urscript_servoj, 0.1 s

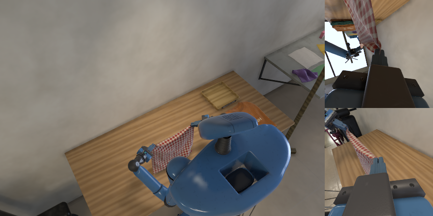R joints 26 0 132 71 -97 -52, 463 -170 1148, 52 79 -32, 84 -54 5, 2. L joints 25 3 128 74 -101 110, 468 164 1149, 43 -84 -32, 89 33 32, 2. Torso joints 737. Base. Camera -433 598 2741, 55 -32 -77, -54 -84 -3
servoj([0.4525, -0.0071, 2.3027, 1.2359, -1.6930, -0.9012]) # right
rq_move(250) # right
servoj([0.4360, 0.0570, 2.2269, 1.2950, -1.7562, 1.9143]) # left
rq_move(250) # left
set_torso([0.737])
set_base([0.000, 0.000, 0.0000])

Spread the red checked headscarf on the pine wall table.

servoj([0.4144, 0.0545, 2.2275, 1.1955, -1.6842, -0.9062]) # right
rq_move(243) # right
servoj([0.3980, 0.1092, 2.1596, 1.2452, -1.7383, 1.9086]) # left
rq_move(241) # left
